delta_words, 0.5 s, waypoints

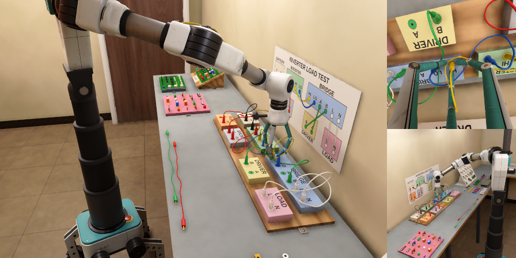R 305 645 980, 1 100 -3, 52 2 86, 27, tips 0 -20 200, 17 10 199, -17 10 199. Base. Camera 703, -1 47 88, 100 2 0

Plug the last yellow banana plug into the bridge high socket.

R up 23 away 2 tipnear 1 ccw 16 tipright 1 open 1t500500499i500500500m500500500 B500500500
